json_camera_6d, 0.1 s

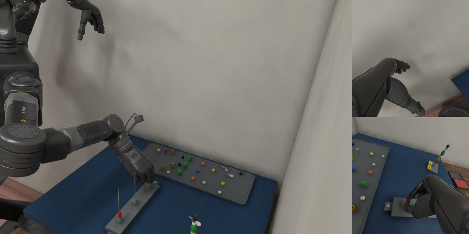R -94 210 968, 16 76 63, 71 36 -61, 2, tips 15 34 125, 16 58 126, 7 45 64, -10 41 58, -22 41 52. L -315 -311 1059, -11 84 53, -44 44 -78, 96, tips 15 12 123, 21 -106 124, 4 -106 125, -13 -107 122, -28 -104 102. Base. Camera 693, 6 -89 -45
{"right": {"position": [-0.094, 0.210, 0.968], "rotation": [0.685, -0.549, 0.478, 0.710, 0.357, -0.608], "gripper": 0.002, "thumb": [0.015, 0.034, 0.125], "index": [0.016, 0.058, 0.126], "middle": [0.007, 0.045, 0.064], "ring": [-0.010, 0.041, 0.058], "little": [-0.022, 0.041, 0.052]}, "left": {"position": [-0.315, -0.311, 1.059], "rotation": [0.891, 0.319, -0.322, -0.440, 0.440, -0.783], "gripper": 0.096, "thumb": [0.015, 0.012, 0.123], "index": [0.021, -0.106, 0.124], "middle": [0.004, -0.106, 0.125], "ring": [-0.013, -0.107, 0.122], "little": [-0.028, -0.104, 0.102]}, "base": [0.000, 0.000, 0.000]}

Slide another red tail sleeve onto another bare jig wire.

{"right": {"position": [-0.092, 0.190, 0.958], "rotation": [0.686, -0.549, 0.477, 0.709, 0.357, -0.608], "gripper": 0.007, "thumb": [0.015, 0.029, 0.125], "index": [0.015, 0.063, 0.126], "middle": [0.007, 0.044, 0.065], "ring": [-0.010, 0.041, 0.058], "little": [-0.022, 0.041, 0.053]}, "left": {"position": [-0.315, -0.311, 1.059], "rotation": [0.891, 0.319, -0.322, -0.440, 0.439, -0.783], "gripper": 0.096, "thumb": [0.015, 0.012, 0.123], "index": [0.021, -0.106, 0.124], "middle": [0.004, -0.106, 0.125], "ring": [-0.013, -0.107, 0.122], "little": [-0.028, -0.104, 0.102]}, "base": [0.000, 0.000, 0.000]}
